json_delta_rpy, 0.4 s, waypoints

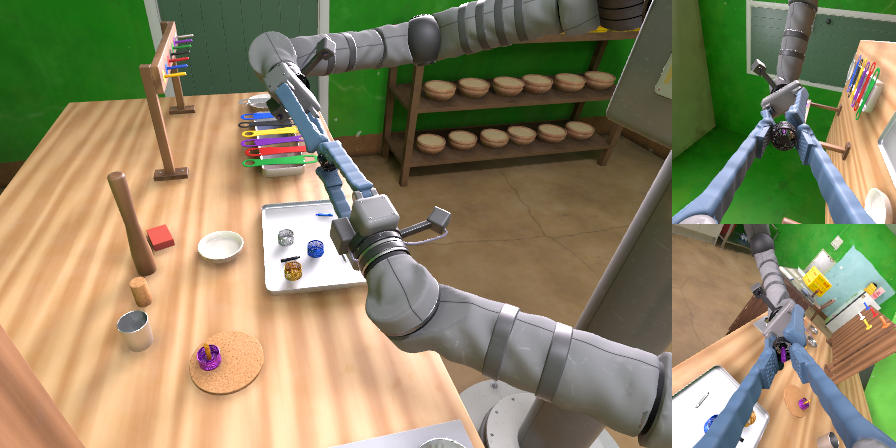R 578 -212 1016, -6 97 -24, 62 23 75, 16. L 574 -177 1008, 7 -97 24, 2 -24 -97, 28. Camera 747 346 1308, -27 -76 -60, -95 32 2

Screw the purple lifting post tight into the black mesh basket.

{"right": {"position": {"x": 0.1, "y": 0.5, "z": -0.1}, "rotation": {"roll": 0.2, "pitch": -0.1, "yaw": 0.1}, "grip": 0.00}, "left": {"position": {"x": 0.1, "y": 0.1, "z": 0.0}, "rotation": {"roll": -0.2, "pitch": 3.2, "yaw": -1.1}, "grip": 0.19}}
